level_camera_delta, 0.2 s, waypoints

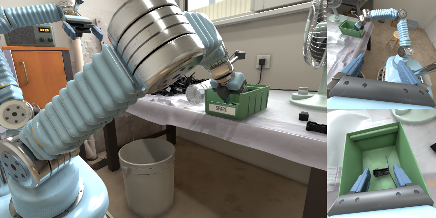R 251 149 640, 52 73 45, 66 0 -75, 64. L -289 -104 764, 58 55 -61, -73 1 -68, 94. Camera 817, -1 25 97, 100 4 0

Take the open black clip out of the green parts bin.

R505513506500500500500 L500500500500500500500
